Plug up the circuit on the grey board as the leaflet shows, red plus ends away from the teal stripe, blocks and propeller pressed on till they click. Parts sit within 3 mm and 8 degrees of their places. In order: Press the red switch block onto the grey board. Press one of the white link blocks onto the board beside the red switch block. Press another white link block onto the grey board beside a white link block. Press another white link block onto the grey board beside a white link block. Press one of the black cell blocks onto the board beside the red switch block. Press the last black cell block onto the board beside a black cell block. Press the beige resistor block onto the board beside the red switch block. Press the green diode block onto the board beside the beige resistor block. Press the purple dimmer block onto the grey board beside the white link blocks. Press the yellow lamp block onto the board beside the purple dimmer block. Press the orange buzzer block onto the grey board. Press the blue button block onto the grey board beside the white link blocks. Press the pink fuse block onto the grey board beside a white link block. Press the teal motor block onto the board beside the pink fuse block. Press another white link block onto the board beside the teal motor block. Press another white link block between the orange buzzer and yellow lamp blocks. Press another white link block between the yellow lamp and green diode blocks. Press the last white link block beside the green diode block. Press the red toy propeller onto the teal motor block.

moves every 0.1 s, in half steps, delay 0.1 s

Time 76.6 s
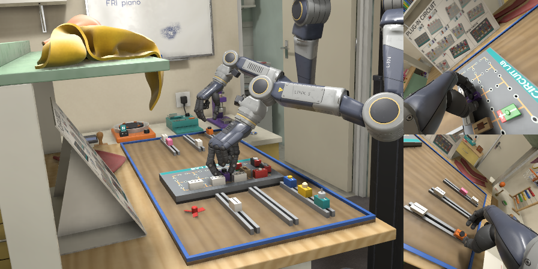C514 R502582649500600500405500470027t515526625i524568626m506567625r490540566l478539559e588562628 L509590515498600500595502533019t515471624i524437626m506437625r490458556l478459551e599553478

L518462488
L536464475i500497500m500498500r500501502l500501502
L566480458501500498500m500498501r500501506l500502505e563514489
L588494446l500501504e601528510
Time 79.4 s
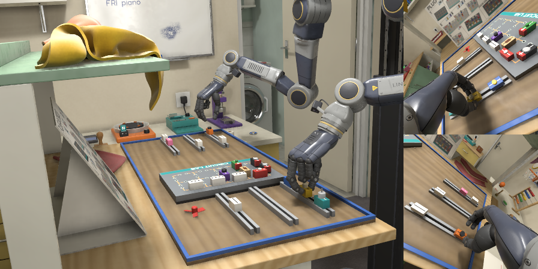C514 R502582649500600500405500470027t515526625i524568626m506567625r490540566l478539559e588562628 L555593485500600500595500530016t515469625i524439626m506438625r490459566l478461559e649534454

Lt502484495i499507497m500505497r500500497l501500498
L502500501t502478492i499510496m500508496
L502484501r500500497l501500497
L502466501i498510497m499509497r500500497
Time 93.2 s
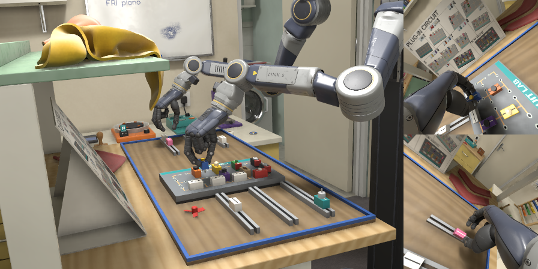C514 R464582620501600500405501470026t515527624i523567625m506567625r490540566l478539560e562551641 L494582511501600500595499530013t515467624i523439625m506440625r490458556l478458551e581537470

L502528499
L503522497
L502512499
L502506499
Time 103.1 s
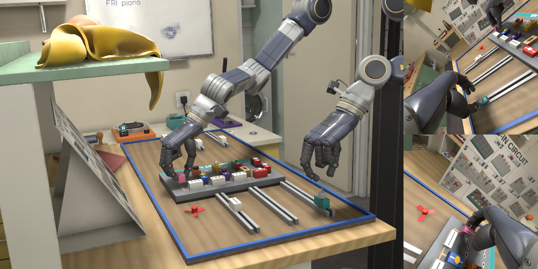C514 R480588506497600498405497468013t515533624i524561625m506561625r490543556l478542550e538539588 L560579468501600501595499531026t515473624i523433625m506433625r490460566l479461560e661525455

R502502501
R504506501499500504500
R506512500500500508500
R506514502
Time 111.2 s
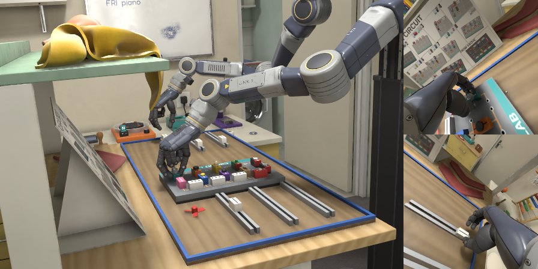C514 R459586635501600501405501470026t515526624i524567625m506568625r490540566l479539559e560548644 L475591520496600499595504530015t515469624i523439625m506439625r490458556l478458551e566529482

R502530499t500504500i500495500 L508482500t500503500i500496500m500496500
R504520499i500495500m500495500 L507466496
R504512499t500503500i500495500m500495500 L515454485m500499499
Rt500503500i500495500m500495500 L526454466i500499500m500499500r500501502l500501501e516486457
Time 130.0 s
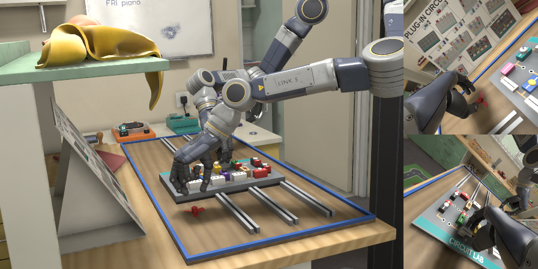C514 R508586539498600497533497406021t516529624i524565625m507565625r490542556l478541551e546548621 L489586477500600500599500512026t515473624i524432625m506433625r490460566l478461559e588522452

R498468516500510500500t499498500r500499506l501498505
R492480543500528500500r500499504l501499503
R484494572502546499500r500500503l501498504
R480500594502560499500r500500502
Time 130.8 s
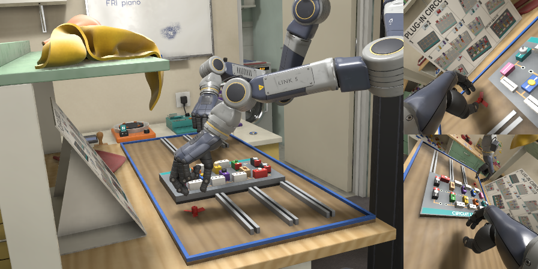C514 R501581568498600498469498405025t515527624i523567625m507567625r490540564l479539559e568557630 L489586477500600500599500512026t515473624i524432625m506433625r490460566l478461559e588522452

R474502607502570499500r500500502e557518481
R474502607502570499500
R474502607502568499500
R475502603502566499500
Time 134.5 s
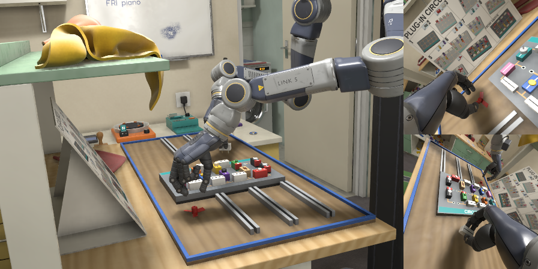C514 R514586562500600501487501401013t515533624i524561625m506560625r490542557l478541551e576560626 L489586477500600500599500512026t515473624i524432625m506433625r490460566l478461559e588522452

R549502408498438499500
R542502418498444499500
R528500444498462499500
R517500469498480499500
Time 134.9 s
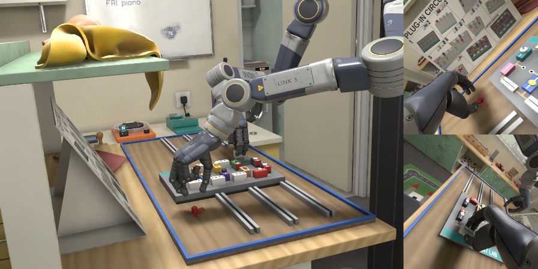C514 R523586545500600501527501404013t515533624i524561625m506560625r490542556l478541551e560555625 L489586477500600500599500512026t515473624i524432625m506433625r490460566l478461559e588522452

R508500488498492499500
hold
hold
hold
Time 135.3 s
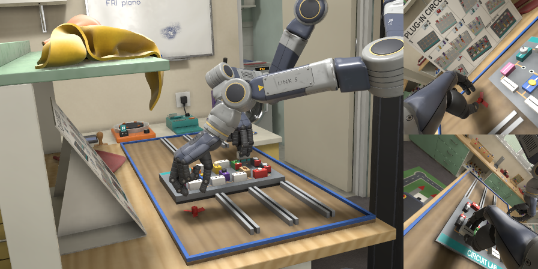C514 R524586543500600501531500405013t515533624i524561625m506560625r490542556l478541551e558555625 L489586477500600500599500512026t515473624i524432625m506433625r490460566l478461559e588522452

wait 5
R501502502
hold
hold
R503502503
hold
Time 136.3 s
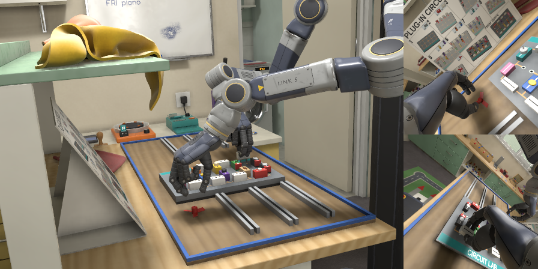C514 R523586543500600500531500405013t515533624i524561625m506560625r490542556l478541551e558555625 L489586477500600500599500512026t515473624i524432625m506433625r490460566l478461559e588522452

R502502501499498502500
R496506499498496501500
R494512500495494503500
R496516501
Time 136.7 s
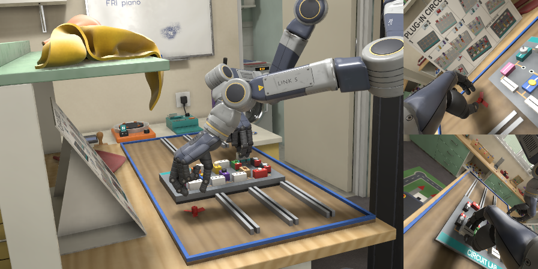C514 R523587543500600499533499405013t515533624i524561625m506560625r490542556l478541551e558555625 L489586477500600500599500512026t515473624i524432625m506433625r490460566l478461559e588522452

R499516502
R502514501
R502512501
R502512501
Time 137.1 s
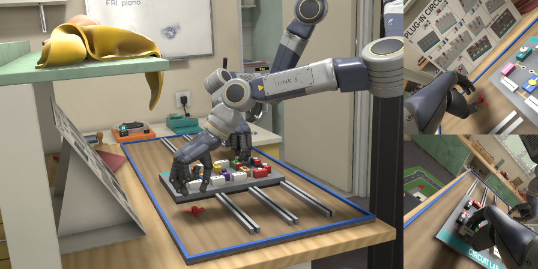C514 R522590543499600498534499406013t515533624i524561625m506560625r490542556l478541551e559555625 L489586477500600500599500512026t515473624i524432625m506433625r490460566l478461559e588522452

R501512502
R501514502
R501518502
R501518502
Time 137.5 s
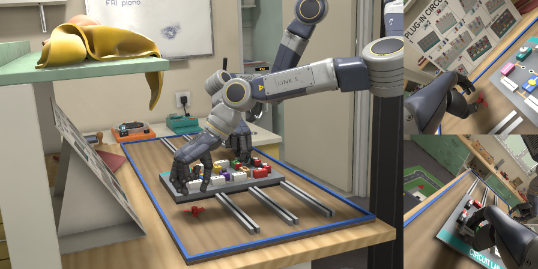C514 R522591543498600498533498406013t515533624i524560625m506560625r490542556l478541551e560555625 L489586477500600500599500512026t515473624i524432625m506433625r490460566l478461559e588522452

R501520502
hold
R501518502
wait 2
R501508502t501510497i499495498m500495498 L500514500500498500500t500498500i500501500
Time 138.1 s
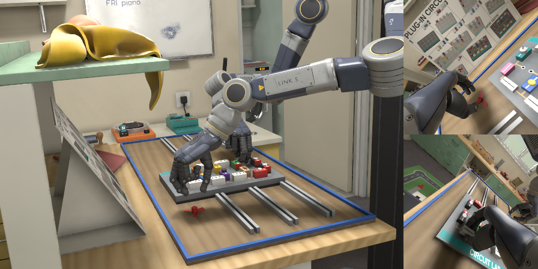C514 R522591543498600497534498406013t515533624i524560625m506560625r490542556l478541551e560556624 L489586477500600500599500511026t515473624i524432625m506433625r490460566l478461559e588522452

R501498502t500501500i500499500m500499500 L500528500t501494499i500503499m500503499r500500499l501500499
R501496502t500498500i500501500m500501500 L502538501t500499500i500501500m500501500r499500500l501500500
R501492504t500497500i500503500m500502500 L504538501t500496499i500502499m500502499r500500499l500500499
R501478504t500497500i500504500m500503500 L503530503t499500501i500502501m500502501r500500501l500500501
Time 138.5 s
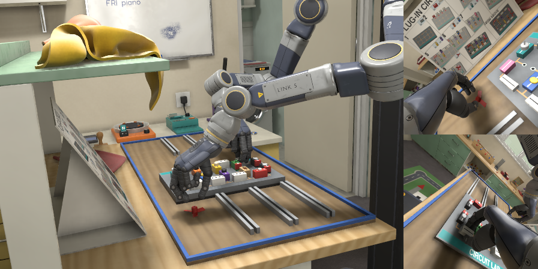C514 R522591543499600498534499406017t515531624i524562625m506562626r490542556l478541551e560556625 L489593476501600500599499512021t515470624i524434625m506434625r490460566l479461559e588525454

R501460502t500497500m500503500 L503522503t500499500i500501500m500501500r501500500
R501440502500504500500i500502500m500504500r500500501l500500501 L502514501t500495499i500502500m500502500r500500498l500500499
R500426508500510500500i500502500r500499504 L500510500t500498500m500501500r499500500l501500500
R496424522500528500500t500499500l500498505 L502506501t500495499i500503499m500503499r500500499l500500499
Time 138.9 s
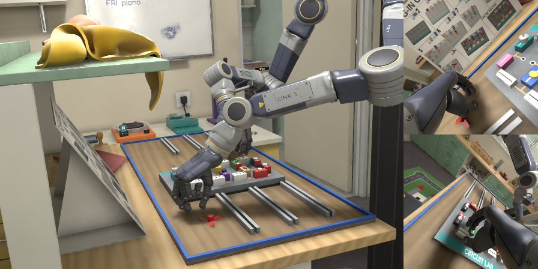C514 R522582543499600498532499405023t515528624i524565625m506565626r490542556l478541551e557554625 L489596477500600500599500512017t515468624i524436625m506436625r490460565l479461559e588527455

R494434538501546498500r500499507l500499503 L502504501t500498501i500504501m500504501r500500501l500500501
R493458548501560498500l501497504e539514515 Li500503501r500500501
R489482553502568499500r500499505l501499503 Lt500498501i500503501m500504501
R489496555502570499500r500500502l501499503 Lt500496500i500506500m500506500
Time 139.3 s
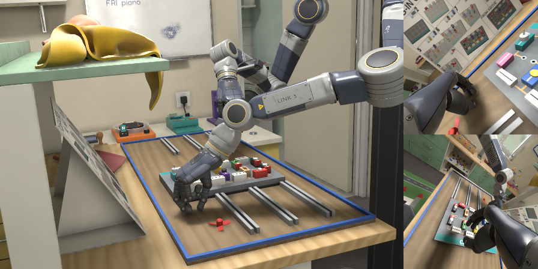C514 R520568551499600499502499400025t515527624i524567625m506567626r490540563l478540556e561555628 L489597477500600500599500512010t515465624i524439626m506440626r490460566l478461559e588527455

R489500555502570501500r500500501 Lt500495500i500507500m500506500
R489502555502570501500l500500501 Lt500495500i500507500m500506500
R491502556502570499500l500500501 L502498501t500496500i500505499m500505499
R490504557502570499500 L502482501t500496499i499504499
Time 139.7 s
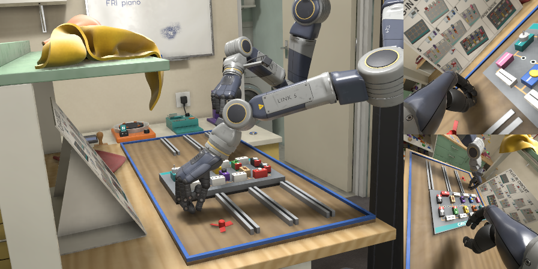C514 R518567562499600500450499413025t515527624i524567625m506567626r490540566l479539559e579562623 L489597477500600500599500512000t515460625i524446626m506446626r490460566l478461560e588527455

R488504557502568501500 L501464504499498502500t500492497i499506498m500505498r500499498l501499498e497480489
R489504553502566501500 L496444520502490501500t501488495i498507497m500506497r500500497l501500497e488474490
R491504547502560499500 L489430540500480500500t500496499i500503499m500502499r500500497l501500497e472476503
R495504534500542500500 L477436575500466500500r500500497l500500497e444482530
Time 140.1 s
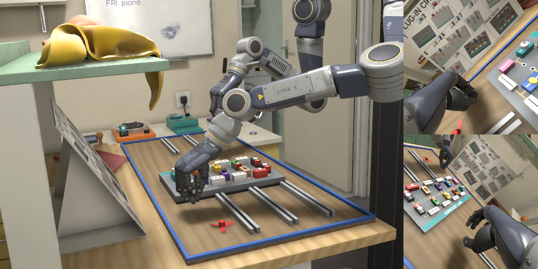C514 R515567574500600500414500449025t515527624i524567625m506567626r490540566l479539559e592564613 L489590478500600500599500516000t515457624i524450625m506450625r490459564l479461558e587524453

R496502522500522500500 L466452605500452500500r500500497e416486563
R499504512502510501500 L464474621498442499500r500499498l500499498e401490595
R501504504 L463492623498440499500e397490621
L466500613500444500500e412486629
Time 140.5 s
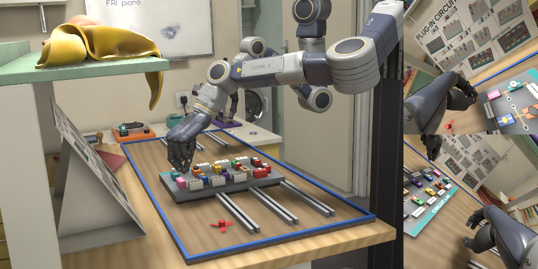C514 R514567580500600501405500469025t515527624i524567625m506567626r490540566l479539559e595564611 L482579498500600500588500547000t515458624i524449626m506449625r490460561l479460555e571521466

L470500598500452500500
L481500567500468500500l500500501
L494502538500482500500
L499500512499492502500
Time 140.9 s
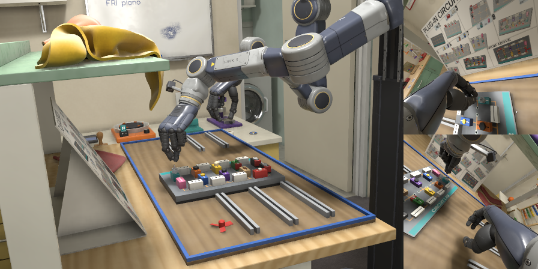C514 R514567580500600501405500469025t515527624i524567625m506567626r490540566l479539559e595564611 L476579520501600500566500575000t515458624i524449626m506449625r490459561l478460555e556518493

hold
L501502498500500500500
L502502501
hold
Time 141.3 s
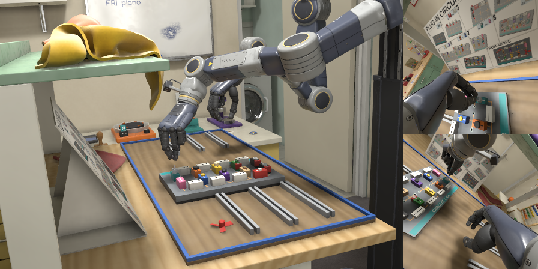C514 R514567579500600501405500469025t515527624i524567625m506567626r490540566l479539559e595564611 L475579520500600500564500577000t515458624i524449626m506449625r490459561l478460555e556518494

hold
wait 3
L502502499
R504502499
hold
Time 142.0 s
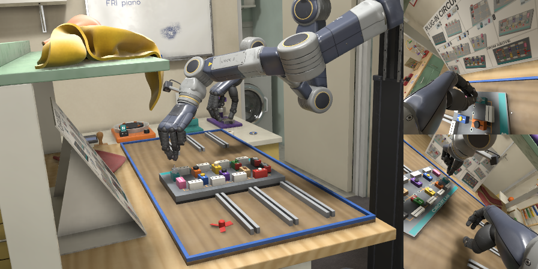C514 R514567579500600501405500469025t515527624i524567625m506567626r490540566l479539559e595564611 L475579520500600500564500577000t515458624i524449626m506449625r490459561l478460555e556518494

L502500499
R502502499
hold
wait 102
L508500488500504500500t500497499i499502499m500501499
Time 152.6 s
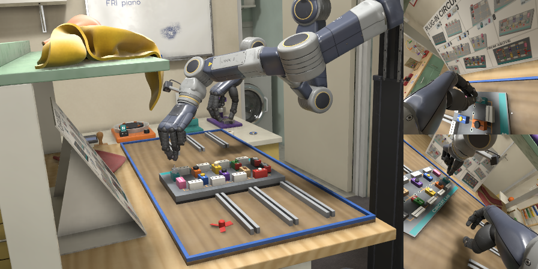C514 R514567579500600501405500469025t515527624i524567625m506567626r490540566l479539559e595564611 L475579520500600500564500577000t515458624i524449626m506449625r490459561l478460555e556518494

L514500473500510500500t500503500i500496500m500496500r500500502l501500501
L529502442500520500500t500511500i500490500m500488500r500501503l500500502
L541502414500530500500t500515500i500489500m500485500r500502503e554514389
L550502396500536500500t500513500i500487500m500488500r500501503l500500502e575512376
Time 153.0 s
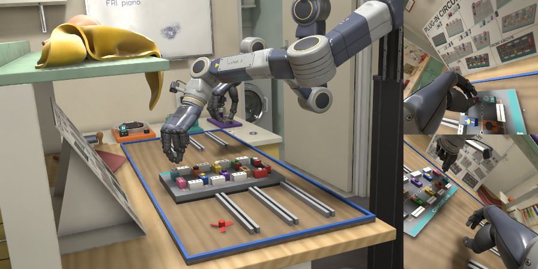C514 R514567579500600501405500469025t515527624i524567625m506567626r490540566l479539559e595564611 L479579512500600500572500569006t515463624i524444625m506442625r490460563l478460557e560520485

L554502391502538501500e590510382
L554502389502540501500e598506395
L554500389500540500500r500499501l500501501e600498410
L554504389500540500500e600492424
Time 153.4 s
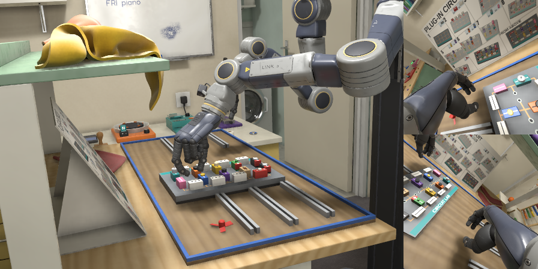C514 R514567579500600501405500469025t515527624i524567625m506567626r490540566l479539559e595564611 L490579488500600500589500545025t515473624i524433625m506433625r490460565l478460558e578522459

L552510390500540500500e597488438
L551522394500538500500l501500501e586488454
L546534405500534500500e569490468
L532532432500524500500
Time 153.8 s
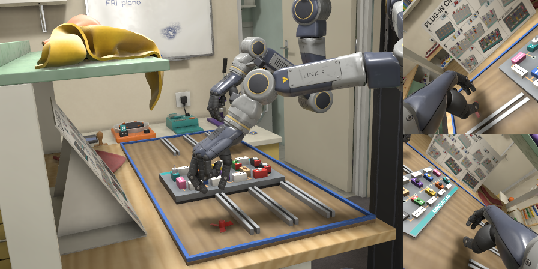C514 R514567579500600501405500469025t515527624i524567625m506567626r490540566l479539559e595564611 L501582464500600500598500518026t515474624i524433625m506433625r490460566l479461560e599521445

L519524464500514500500
L508514488
hold
L501500502498500499500
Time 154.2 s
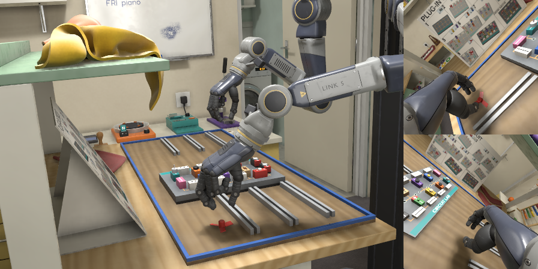C514 R514567579500600501405500469025t515527624i524567625m506567626r490540566l479539559e594564611 L504587457500600500600500509026t515474624i524433625m506433625r490460566l479461560e606521443

hold
hold
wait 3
L501500504
hold
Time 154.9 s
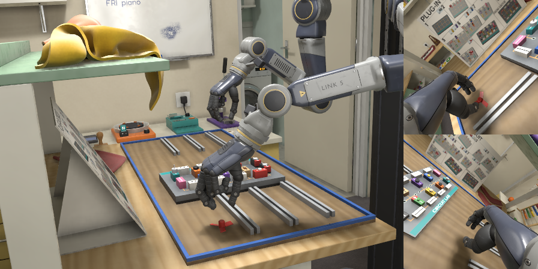C514 R514567579500600501405500469025t515527624i524567625m506567626r490540566l479539559e594564611 L504587457500600500600500509026t515474624i524433625m506433625r490460566l479461560e606520443

hold
hold
L499514502t500498500i499501500
L499526502t500494499i499503500m500502500r500500499l500500499
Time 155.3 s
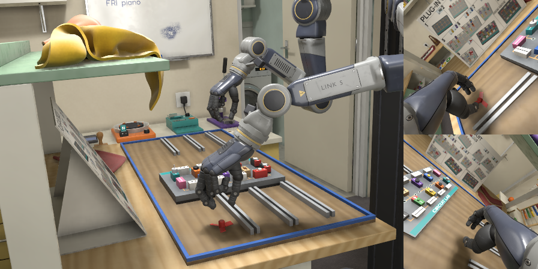C514 R514567579500600501405500469025t515527624i524567625m506567626r490540566l479539559e594564611 L504586457500600500600500509026t515474624i524433625m506433625r490460566l479461560e606521443

L502536501t500499500i500501500m500501500r500501500l500501500
L502538501t500496499i500503499m500503499r500500499l500500499
L501532502t500500501i500502500m500503500r500500501l500500501
L500522500t500498500m500501500r500499500l500499500
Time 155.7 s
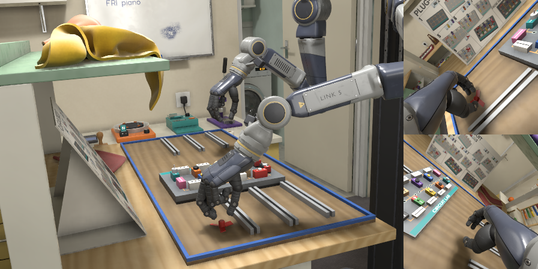C514 R514567579500600501405500469025t515527624i524567625m506567626r490540566l479539559e594564611 L504594457500600500600500509019t515470624i524436625m506435625r490460566l479461559e605525445

L501514502t500494499i500503500m500502500r500500498l500500498e498498501
L501510502t500499500i500501500m500501500r499500500l500501500
Lt500496499i500502499m500503499r500500499l500500499
L502504501t500498501i500504501m500504501r500500501l500500501
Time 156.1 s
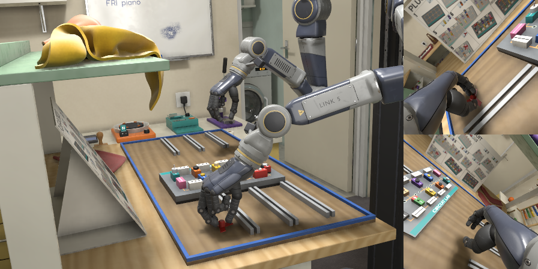C514 R514567579500600501405500469025t515527624i524567625m506567626r490540566l479539559e595564611 L504597457500600500600500509014t515466624i523438625m506437625r490460565l479461558e604525446

L502502501
Lt500498501i500504501m500504501
Lt500501500i500507499m500501500
Li500508499m500500499
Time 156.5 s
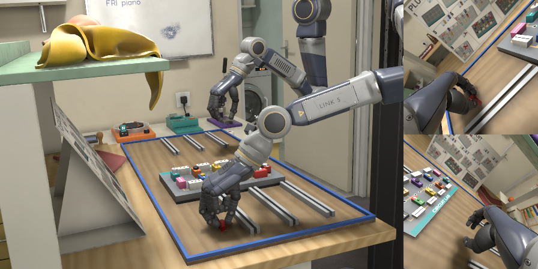C514 R514567579500600501405500469025t515527624i524567625m506567626r490540566l479539559e595564611 L504597457500600500600500509009t515465625i524442626m506440626r490460566l478461559e604525446

Lt500496499i500502499m500503499
L501498502t500490497i499501499m500505498r500500499l501500499
L501482502t500491498i499501499r500500497l501500497
L499462504502498501500t500492498i499504498
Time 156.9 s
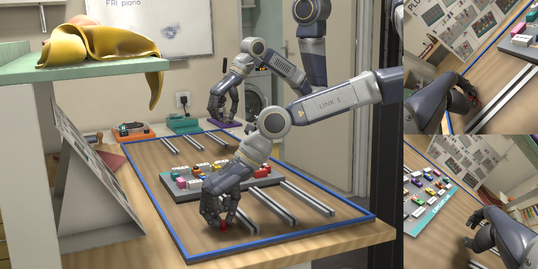C514 R514567579500600501405500469025t515527624i524567625m506567626r490540566l479539559e595564611 L504597457500600500600500509006t515464624i524445625m506441625r490460565l479461559e605525446

L493442517502494501500t500492498m499505498r500500497
L485430537500488500500r500500497l500500498e481474493
L470434568498478499500i499502499l501499498e455480506
L459452594498468499500m500506498r500500497l501499498e426494525
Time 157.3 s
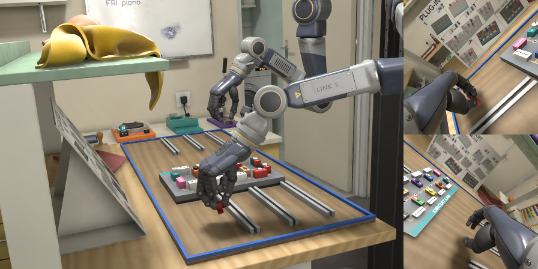C514 R514567579500600501405500469025t515527624i524567625m506567626r490540566l479539559e595564611 L502585460500600501599500514005t515464624i523447624m506441625r490460562l479461556e604521444

L453474609500462500500t500491497i499503499r500500497l500499498e409504543
L452492611500460500500t500490497m500507497l500500498e402510562
L451500613500460500500t500489497r500499498l500500498e398506575
L452500611500460500500l500499498e398500588
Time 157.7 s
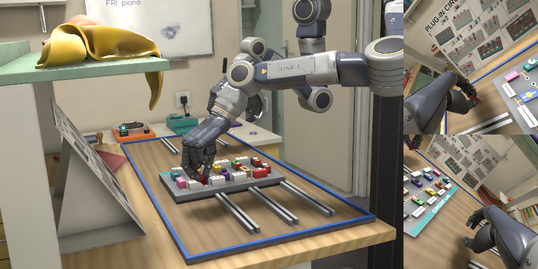C514 R514567579500600501405500469025t515527624i524567625m506567626r490540566l479539559e595564611 L492579482500600500592500539005t515463624i523447625m506441626r490460559l479460553e586522453

L452500611500462500500r500499499e401494601
L452500609500462500500m500508496r499499499e410488614
L457500602500464500500e423482619
L462500589499470502500e438480616
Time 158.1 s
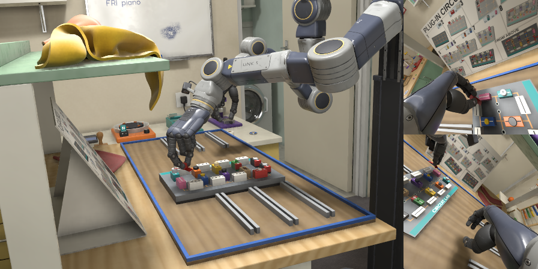C514 R514567579500600501405500469025t515527624i524567625m506567626r490540566l479539559e595564611 L480579509500600501574499567004t515463625i523447625m506441626r490459557l478459551e561520481

L474500561499480502500r500499499
L488502534500488500500t500491497i500502500m500507497
L496500513t500490496i500503499r500499499
Lt499493497i500501499m500506497
